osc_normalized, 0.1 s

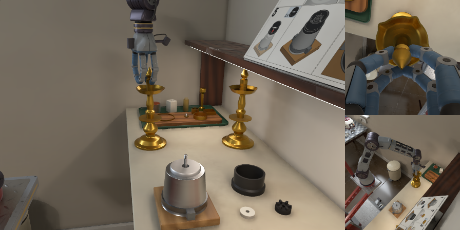R 645 -417 234, 0 0 -100, -96 -29 0, 16, tips 17 -16 146, 18 16 146, -18 4 142, -18 -5 142. Base. Camera -249 -338 426, 93 -18 -33, -19 -98 2

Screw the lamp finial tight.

[0.001, 0.003, -0.005, -0.001, 0.000, -0.070, 0.98, 0.003, 0.001, 0.009, -0.006, -0.002, -0.002, 0.000, 0.000, 0.000, 0.000, 0.000, 0.000, 0.000, 0.000, 0.000]
